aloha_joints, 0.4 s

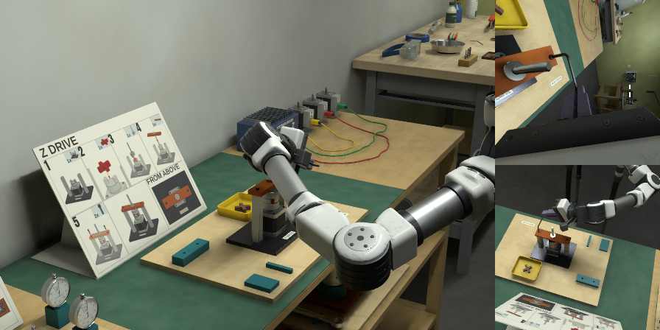R joints -66 70 78 107 56 70 -33, 698 -82 187, -4 -88 -47, -2 -47 88, 3. Torso joints 636. Base. Camera 24 1317 761, 48 -81 -35, -86 -51 0
[-1.150, 1.220, 1.363, 1.875, 0.971, 1.228, -0.572, 0.03, 0.636, 0.000, 0.000, 0.000]

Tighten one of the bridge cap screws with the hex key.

[-1.099, 1.229, 1.342, 1.777, 0.913, 1.350, -0.458, 0.00, 0.636, 0.000, 0.000, 0.000]
